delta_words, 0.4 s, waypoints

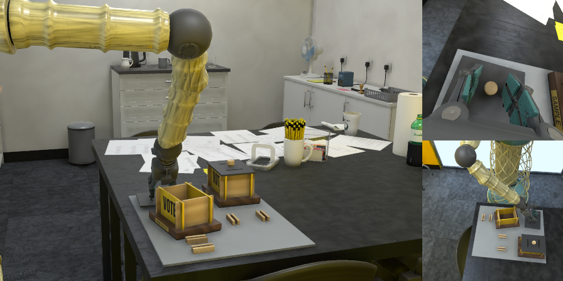R -160 580 1677, -15 79 60, 97 0 24, 53. Camera 635, 0 24 97, 100 -1 0

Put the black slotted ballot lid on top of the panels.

R away 1 tipaway 0 close 53
